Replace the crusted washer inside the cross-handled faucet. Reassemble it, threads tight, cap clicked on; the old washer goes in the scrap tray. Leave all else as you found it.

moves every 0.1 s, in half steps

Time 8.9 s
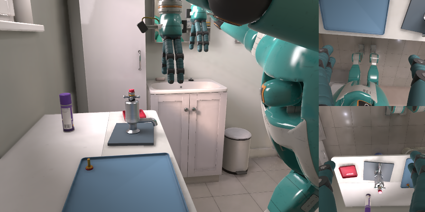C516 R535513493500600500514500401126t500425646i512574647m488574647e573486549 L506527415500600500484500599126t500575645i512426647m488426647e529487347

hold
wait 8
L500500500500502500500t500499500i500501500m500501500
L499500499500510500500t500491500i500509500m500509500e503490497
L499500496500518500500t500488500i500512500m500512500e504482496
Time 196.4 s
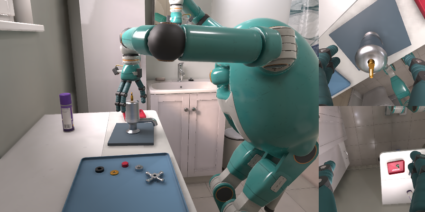C516 R520513572500600500507500400126t500425646i512574647m488574647e563486626 L474564475500600500554500584111t500565646i512436647m488437647e505506407

L500454500t500493500i500510500m500511500
L500448500t500494500i500511500m500512500
L500446500t500495500i500511500m500511500
L500450497500498500500t500494499i500511499m500511497
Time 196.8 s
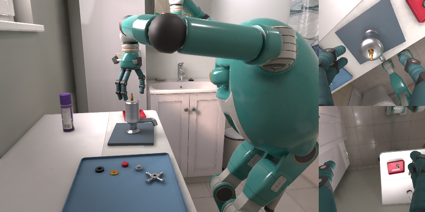C516 R520513572500600500507500400126t500425646i512574647m488574647e563486626 L475554475500600500554500584093t500557646i512447647m488448647e505501407

L499458496500496500500t500493500i500511495m500512493
L497472484500496500500t500492500i500512490m500513487
L494484473500496500500t500491499i500513485m500512487
L491498460500494500500t500491495i500511489m500511491
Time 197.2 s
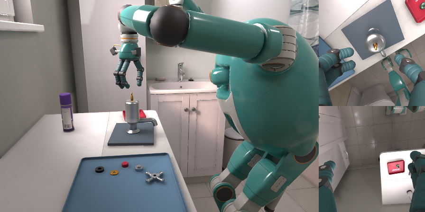C516 R520513572500600500507500400126t500425646i512574647m488574647e563486626 L474546472500600500551500586065t500548646i512465637m488467635e506498405

L487510447500494500500t500491492i500510494m500509496
L483522437500494500500t500491488i500503498m500502499
L481530428500494500500t500489488i500505499m500504499
L481540423499494499500t500490492
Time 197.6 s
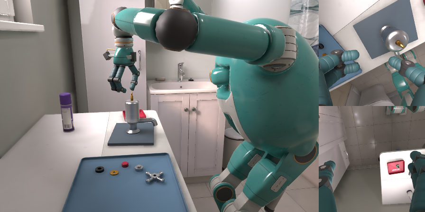C516 R520513572500600500507500400126t500425646i512574647m488574647e563486626 L470550458500600501547500588044t500534633i512473631m488473631e510500395

L480544421500494500500t500492496
L480548421500494500500t500497501i500501500m500501500
L481548423499494501500t500503503i500503499m500503499e526512460
L482550424499494501500t500498500i500501500m500500501
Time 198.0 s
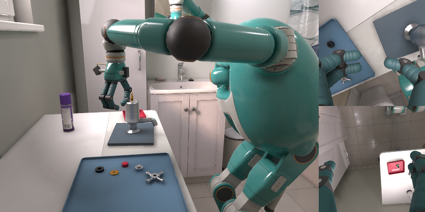C516 R520513572500600500507500400126t500425646i512574647m488574647e563486626 L466561441500600500543500590036t500529631i512476631m488476630e516505385

L481552425500494500500
L482558427500494500500t500496498i500499500m500499500
L482556427500494500500
L482556430500494500500
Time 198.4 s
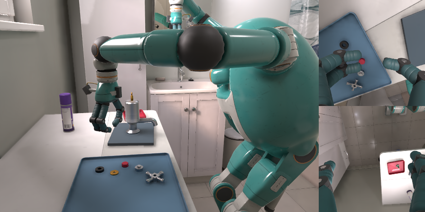C516 R520513572500600500507500400126t500425646i512574647m488574647e563486626 L462573424500600500539500592033t500526630i512476631m488476630e521510378

L482558433500494500500
L486554443499494501500
L488548451499494501500
L490542463500494500500
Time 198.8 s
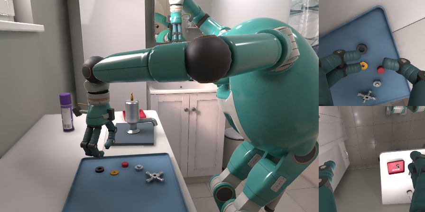C516 R520513572500600500507500400126t500425646i512574647m488574647e563486626 L459584411500600500534500594033t500526630i512476630m488476630e523515375

L493536474501494501500
L495526486
L498518491500494500500
L500510497
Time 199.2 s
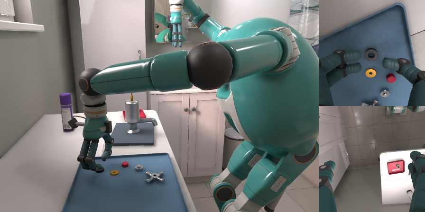C516 R520513572500600500507500400126t500425646i512574647m488574647e563486626 L458591407500600500530500595033t500526630i512476630m488476630e524518375

hold
hold
L499510501
L499518501499500501500t500496500i500504500m500504500
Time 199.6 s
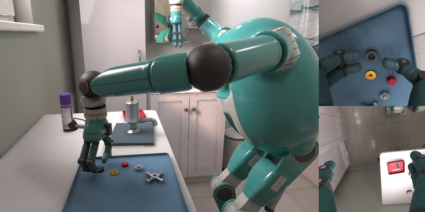C516 R520513572500600500507500400126t500425646i512574647m488574647e563486626 L458593407500600500530500595032t500525630i512476630m488476630e524518375

L499520501t500495500i500505500
L500514500i500505500m500504500
L500508500t500497500i500505500m500504500
L500502500t500498500i500505500m500504500
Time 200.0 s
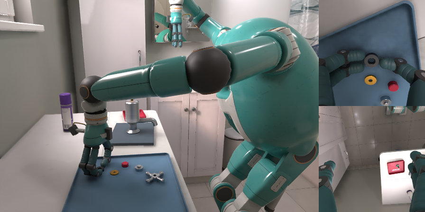C516 R520513572500600500507500400126t500425646i512574647m488574647e563486626 L458595407500600500530500595022t500520630i512482630m488481630e524520376

Lt500497500i500505500m500504500
Lt500497499i500505500m500504500
Lt500496499i500505500m500504500
Lt500501500i500500499m500504501
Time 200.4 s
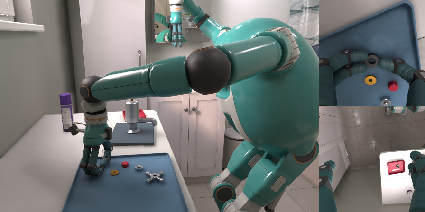C516 R520513572500600500507500400126t500425646i512574647m488574647e563486626 L458595407500600500530500595016t500518630i512486631m488485630e524520376

Li500500499m500504501
Lt500498499i500502499m500500499
L500498500t500495498i500504499m500501498
L501488501500498500500t500496498i500503499m500500498
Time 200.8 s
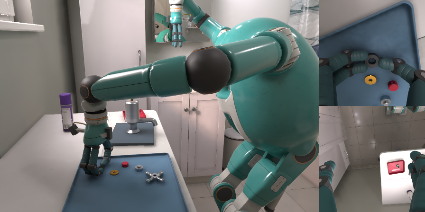C516 R520513572500600500507500400126t500425646i512574647m488574647e563486626 L458595407500600500530500596015t500518629i512486631m488486630e524520376

L503472506500494500500m500501499
L503458516500492500500t500497498i500504498m500503498
L506448530500492500500m500503499
L511438544500490500500
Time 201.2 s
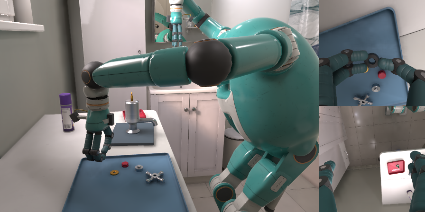C516 R520513572500600500507500400126t500425646i512574647m488574647e563486626 L459586411499600500525500597015t500518629i512486631m488486630e524516375

L516432559501490499500
L518430570501490499500t500497499
L517434579499490499500e479466524
L519436583499490499500
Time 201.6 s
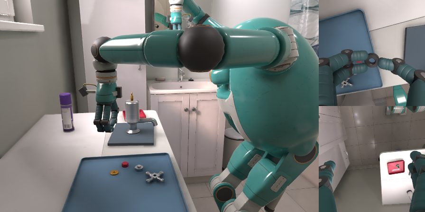C516 R520513572500600500507500400126t500425646i512574647m488574647e563486626 L462571426500600500517500599015t500518629i512486631m488486630e520509379

L520440585500492500500
L521442586500492500500
L521446586501490499500
L521448589501490499500
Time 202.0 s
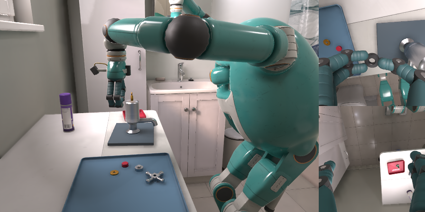C516 R520513572500600500507500400126t500425646i512574647m488574647e563486626 L467557447500600500509500600015t500518629i512486631m488486630e514504387

L522452590500490500500
L521458589500490500500
L520466587501490499500
L518480576501490499500
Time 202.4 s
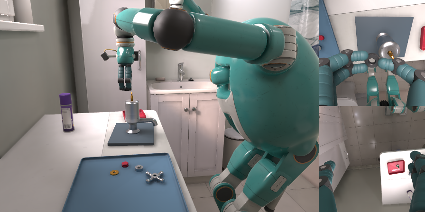C516 R520513572500600500507500400126t500425646i512574647m488574647e563486626 L471549464500600500502500600015t500518629i512486631m488486630e508500400

L514494563500490500500
L509510543500490500500
L507522526500492500500e494502517
L502530511
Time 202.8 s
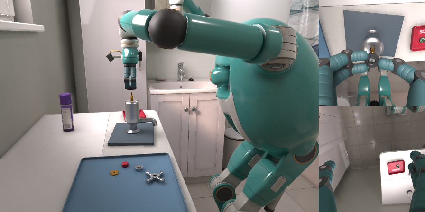C516 R520513572500600500507500400126t500425646i512574647m488574647e563486626 L474551475500600499495501600015t500518629i512486631m488486630e505499407

L500530503500498500500
L500524500
L500516500
L500508500
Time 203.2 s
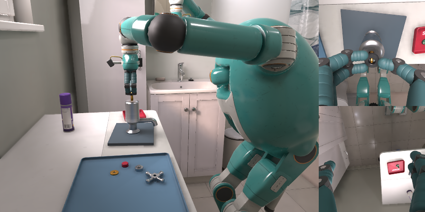C516 R520513572500600500507500400126t500425646i512574647m488574647e563486626 L474556475500600500494500600015t500518629i512486631m488486630e505502408

hold
hold
hold
L500502500490500504500
L501504499481500506500
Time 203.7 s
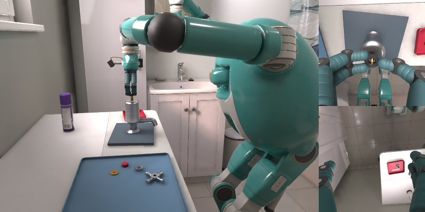C516 R520513572500600500507500400126t500425646i512574647m488574647e563486626 L474556475498600495494505600015t500518629i512486631m488486630e504501409

L501506501486500505500
L500510500i500505497m500503498
L500510500
L500510500
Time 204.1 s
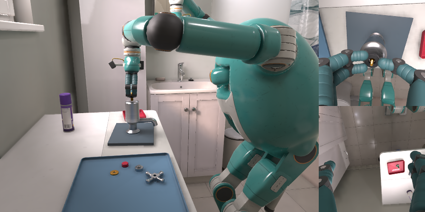C516 R520513572500600500507500400126t500425646i512574647m488574647e563486626 L474558475497599490494510599015t500518629i512486630m488486630e504501411

L500510500
L500512500
L500512500
L500510500t500498500i500504498m500502499
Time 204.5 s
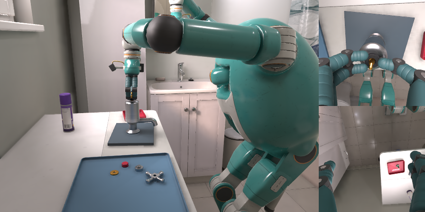C516 R520513572500600500507500400126t500425646i512574647m488574647e563486626 L474561475497599490494509599015t500518629i512486630m488486630e503502411

L500506500t500499500i500501500m500501500
Lt500501500i500499500m500499500
Lt500502500i500497500m500498500
Lt500504500i500496500m500496500
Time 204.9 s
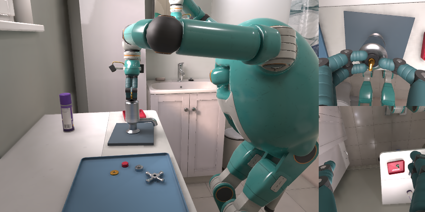C516 R520513572500600500507500400126t500425646i512574647m488574647e563486626 L474561475497599490494509599018t500520630i512485631m488485630e503503411

Lt500505500i500495500m500495500
Lt500505500i500492500m500492500
Lt500504500i500493500
Lt500502500
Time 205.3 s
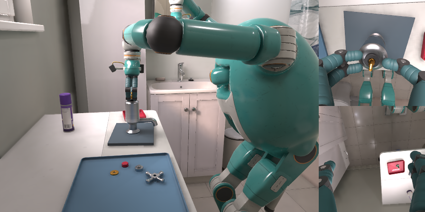C516 R520513572500600500507500400126t500425646i512574647m488574647e563486626 L474561475497599490494509599031t500525629i512477631m488477630e503503411

hold
hold
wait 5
L500486500
L500472500
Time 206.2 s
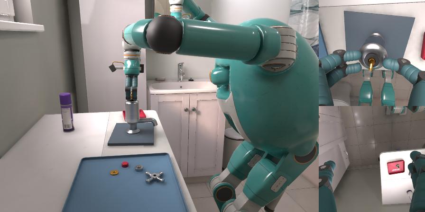C516 R520513572500600500507500400126t500425646i512574647m488574647e563486626 L474560475497599490494509599032t500525629i512476631m488476630e503502411

L500460500
L503454497t500503500i500496500m500496500
L505458487t500506500i500494500m500493500
L507472475501500499500
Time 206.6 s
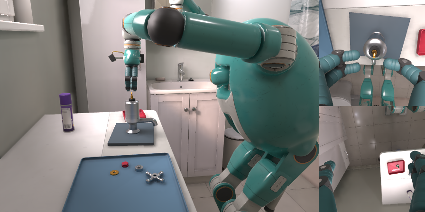C516 R520513572500600500507500400126t500425646i512574647m488574647e563486626 L474552474497599491494509599036t500527629i512474631m488474630e504498410

L512486457
L517498439501500499500
L521512425503500500500i500499500
L525522415504500499500
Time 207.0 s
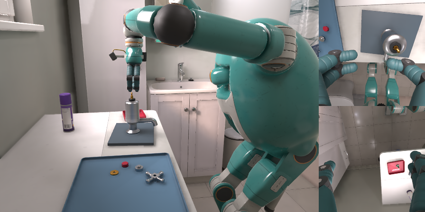C516 R520513572500600500507500400126t500425646i512574647m488574647e563486626 L478550461497600492494508600045t500531629i512470631m488469630e509498397

L526530409
L527536408e554512419
L527540408501498499500e559506425
L524542411
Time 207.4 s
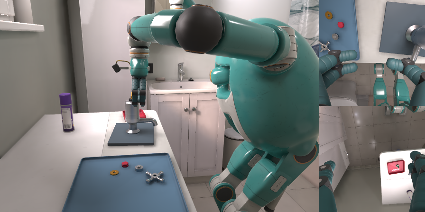C516 R520513572500600500507500400126t500425646i512574647m488574647e563486626 L484558441498600494493506600045t500532629i512470631m488469630e521500379

L524546411501500499500
L526548412503500497500
L526550412
L525552415501500499500
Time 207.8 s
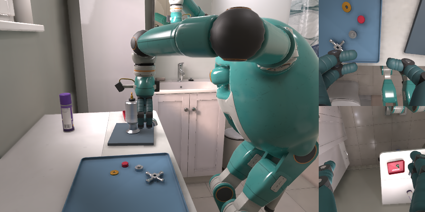C516 R520513572500600500507500400126t500425646i512574647m488574647e563486626 L489568421499600496493504600045t500532629i512470631m488469630e536503365

L524554416503500500500
L522554420
L521554427501500499500
L517550439501500499500
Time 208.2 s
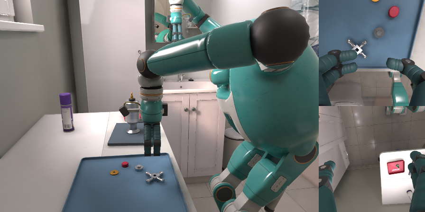C516 R520513572500600500507500400126t500425646i512574647m488574647e563486626 L495581404499600498493502600045t500532629i512470631m488469630e550504358

L512542454
L509538465503500500500
L505528479
L502518490
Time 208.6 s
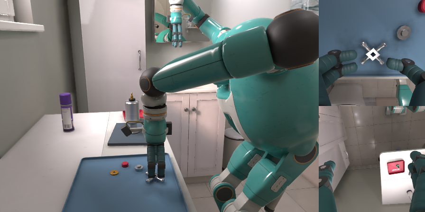C516 R520513572500600500507500400126t500425646i512574647m488574647e563486626 L497589396500600499493501600045t500532629i512470631m488469630e555505356

L500510497
hold
hold
hold
L499506501501500499500
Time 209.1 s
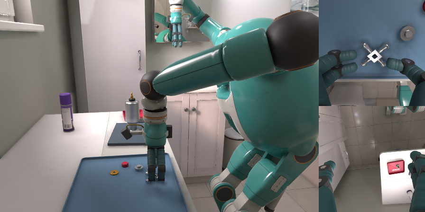C516 R520513572500600500507500400126t500425646i512574647m488574647e563486626 L497590395500600499493501600045t500532629i512470631m488469630e555505356

L499514501e491498502
L500518500e494500503
L500516500t500494500i500504500m500504500
L500512500i500505500m500505500
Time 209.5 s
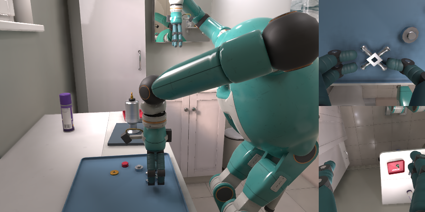C516 R520513572500600500507500400126t500425646i512574647m488574647e563486626 L497593395500600500493500600043t500530629i512470631m488470630e553506356

L500510500t500495500i500505500m500505500
Lt500497500i500505500m500505500
Lt500503500i500505500m500505500
Lt500503500i500505500m500505500
